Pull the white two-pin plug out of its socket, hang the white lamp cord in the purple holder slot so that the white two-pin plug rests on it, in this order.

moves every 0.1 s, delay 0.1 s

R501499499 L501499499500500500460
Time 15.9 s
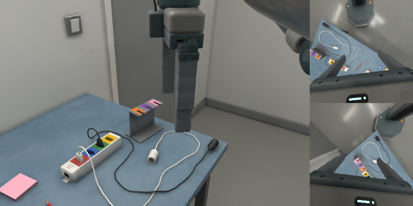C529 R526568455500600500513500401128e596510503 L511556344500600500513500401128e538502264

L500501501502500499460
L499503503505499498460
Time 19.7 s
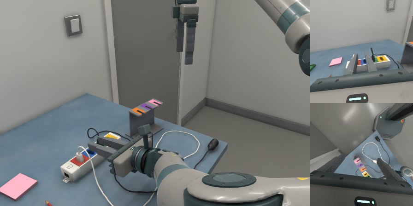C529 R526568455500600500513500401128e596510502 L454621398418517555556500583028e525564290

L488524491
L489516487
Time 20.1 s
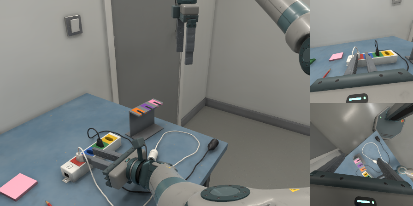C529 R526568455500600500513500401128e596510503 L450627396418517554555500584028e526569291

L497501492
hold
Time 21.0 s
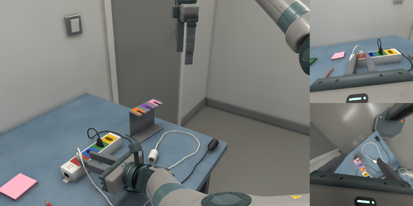C529 R526568455500600500513500401128e596510503 L448628393418518554555500584028e526570289

hold
hold
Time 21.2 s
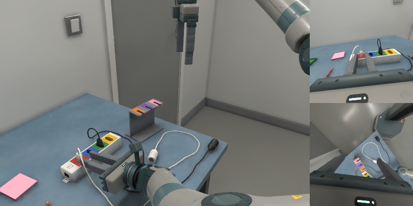C529 R526568455500600500513500401128e596510503 L449628393418518554555500584028e526569288

L499499500
L496500502
L493501505
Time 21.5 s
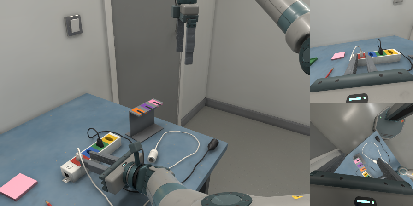C529 R526568455500600500513500401128e596510503 L448628393418518554555500584028e526569288

L490502508500501500500
L487502510
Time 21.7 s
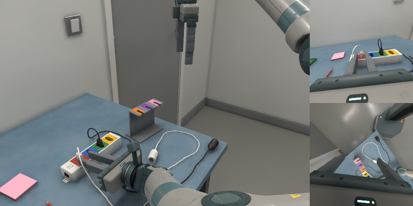C529 R526568455500600500513500401128e596510503 L447628394418518554555500584028e526570289

L484502510
L485502510
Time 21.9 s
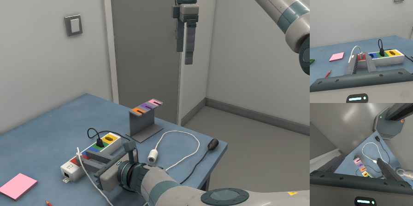C529 R526568455500600500513500401128e596510503 L443629396418518555555500583028e527572293

L487502509
L492501506
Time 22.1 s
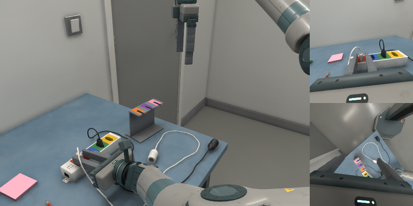C529 R526568455500600500513500401128e596510503 L441630398418518555556500583028e527573296

L495500503
hold
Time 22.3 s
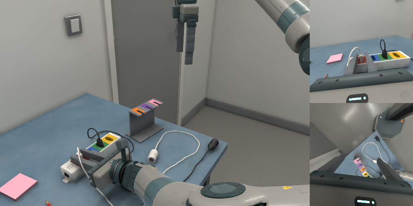C529 R526568455500600500513500401128e596510503 L439630399418518555556500583028e528574297

hold
hold
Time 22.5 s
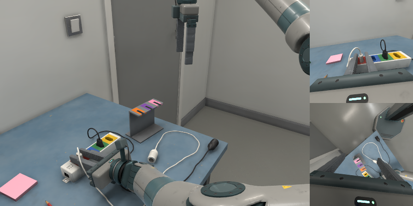C529 R526568455500600500513500401128e596510503 L439630399418518555556500583028e528574297

L501499499500500501472
hold
hold
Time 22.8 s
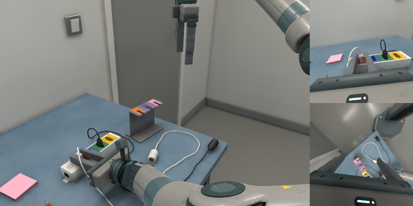C529 R526568455500600500513500401128e596510503 L439630399418517555556500583016e528574297

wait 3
L501497499
L501495499
L501492499
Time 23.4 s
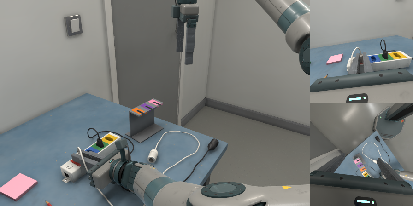C529 R526568455500600500513500401128e596510503 L439630399418517555555500583013e528574297

L501487500
L501480499
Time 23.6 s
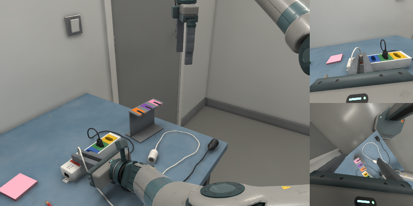C529 R526568455500600500513500401128e596510503 L439630399418518555556500583013e528574297

L502473499501500501500
L502468499
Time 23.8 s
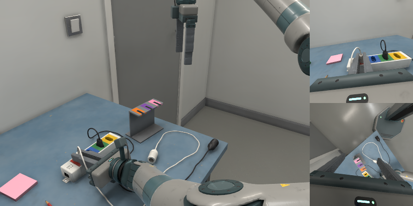C529 R525568455500600500513500401128e596510503 L439629399418519554556500583013e527572297

L502475499
L501482499
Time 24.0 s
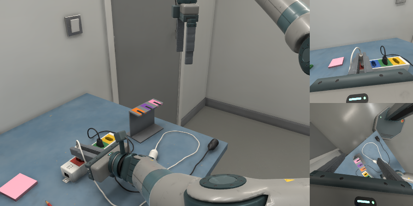C529 R526568455500600500513500401128e596510503 L439623399418517555555500583013e526568296

L500486499
L501492499
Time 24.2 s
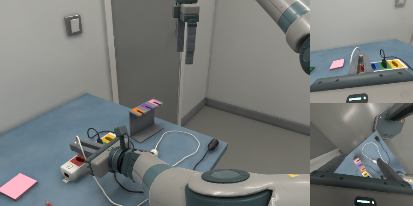C529 R526568455500600500513500401128e596510503 L439619399418517555555500583013e526565295

hold
L502497499
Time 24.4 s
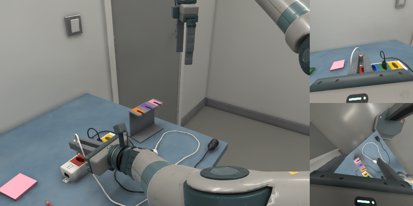C529 R526568455500600500513500401128e596510502 L439618399418517555555500583013e526564295

hold
hold
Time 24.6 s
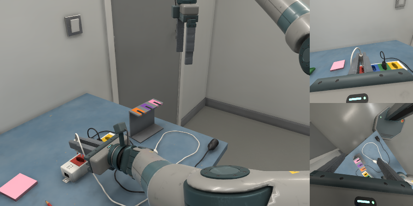C529 R526568455500600500513500401128e596510503 L439617399418517555555500583013e526564295

L503496500503500498500
L506493501507500495500
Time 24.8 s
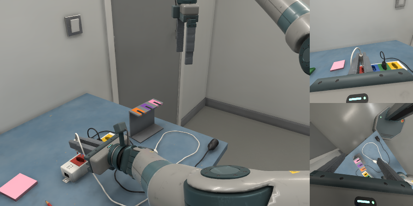C529 R526568455500600500513500401128e596510503 L439617399418517555555499583013e526564294

L511489502513501491500
L515485504519501487500
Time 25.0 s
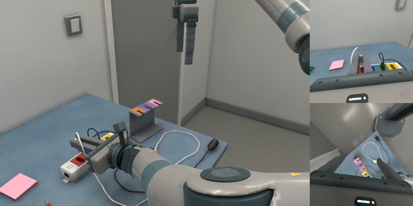C529 R526568455500600500513500401128e596510503 L440616400419518555555494583013e526564294

L520481506526502482500
L524479508531502478500
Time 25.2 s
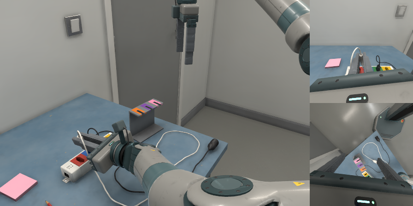C529 R526568455500600500513500401128e596510503 L443614401420517558555479581013e526565291

L527479511534503475500
L529482513534503474500
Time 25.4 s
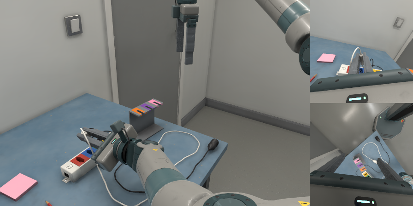C529 R526568455500600500513500401128e596510503 L447610402423517562551457574013e526568286

L530487515533503473500
L532492518533503472500
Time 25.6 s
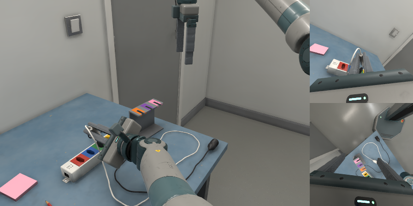C529 R526568455500600500513500401128e596510503 L453607406428515568540430559013e528577281

L533495519532503470500
L533496520532504470500
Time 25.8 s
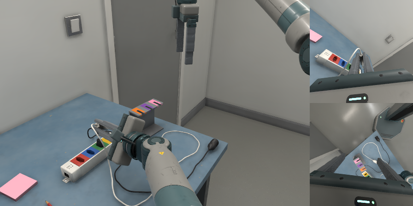C529 R526568455500600500513500401128e596510503 L458607409432514572527413542013e530585280

L533497520530504469500
L533498520529504469500
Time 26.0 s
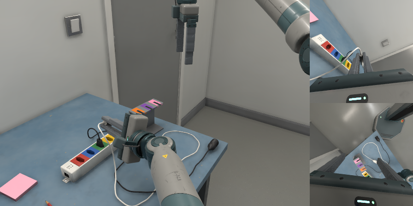C529 R526568455500600500513500401128e596510503 L464606413436512576510404524013e533592281

L534497521528505467500
L534498521528505466500
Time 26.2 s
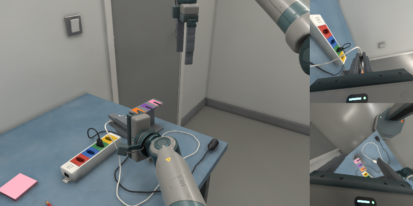C529 R526568455500600500513500401128e596510503 L470606417440511579491401507013e536599282

L534497520527505466500
L534498520525505466500
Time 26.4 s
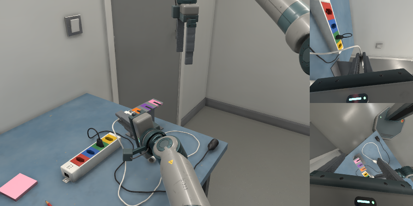C529 R526568455500600500513500401128e596510503 L474606420444510582476403495013e538602283

L533497519524506465500
L533497520523506464500
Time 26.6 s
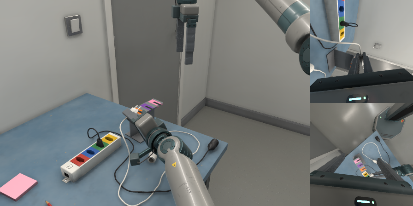C529 R526568455500600500513500401128e596510503 L479606424448508585456412481013e541607285

L533498520522507463500
L534499521521507463500
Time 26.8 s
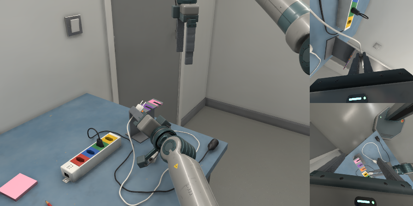C529 R526568455500600500513500401128e596510502 L485606427453506588437428471013e544611287

L533499523520508463500
L531500525519508463500
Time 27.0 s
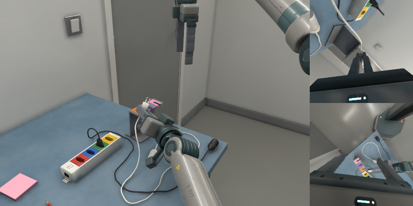C529 R526568455500600500513500401128e596510502 L492606433459504591418454466013e547616291

L526501525516507467500
L521502524513506472500
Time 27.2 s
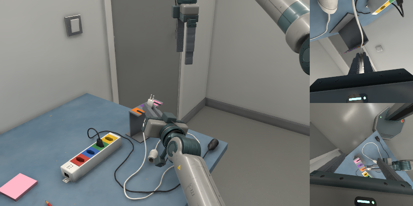C529 R526568455500600500513500401128e596510502 L497606437464502593409476466013e549617295

L516502520509504479500
L511502515506503485500
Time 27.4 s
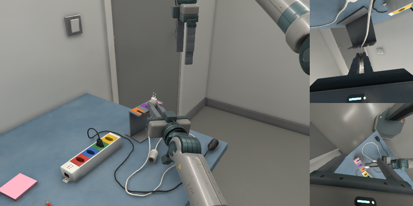C529 R526568455500600500513500401128e596510502 L499607441467501594406489467013e550618296

L506500508503502492500
hold
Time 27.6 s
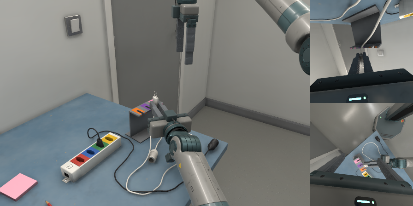C529 R526568455500600500513500401128e596510502 L501607443468500595405498468013e550618299

hold
L502499499
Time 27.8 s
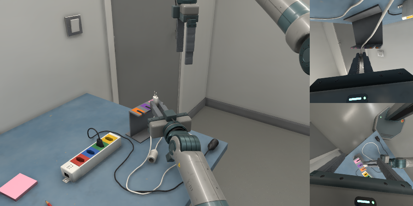C529 R526568455500600500513500401128e596509502 L501607444469500595405500469013e550618300

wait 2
L500499501501500500500
L498501502
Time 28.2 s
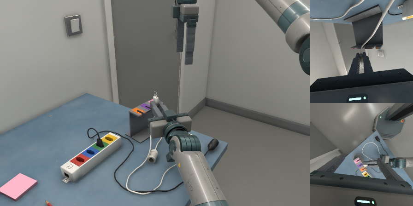C529 R526568455500600500513500401128e596510502 L501607444469500595405500469013e550618300

L496502505
L494503507
